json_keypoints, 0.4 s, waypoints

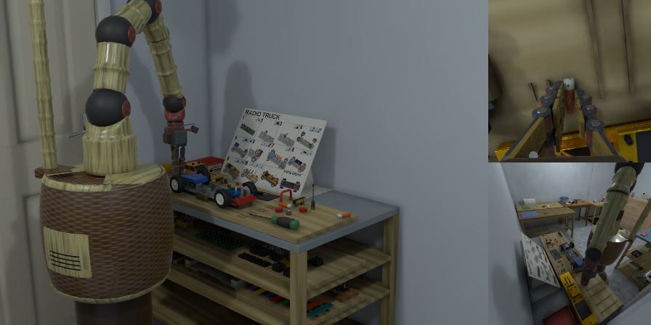R 543 112 42, 0 0 -100, 47 88 0, 13. Camera -1469 -1260 697, 85 46 -25, 47 -88 -1
{"arm": {"points": [543.6, 112.4, 161.9, 535.4, 97.4, 42.0, 551.0, 127.0, 41.8]}}

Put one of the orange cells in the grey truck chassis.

{"arm": {"points": [535.2, 98.4, 227.6, 527.3, 89.8, 107.7, 540.1, 105.2, 107.4]}}
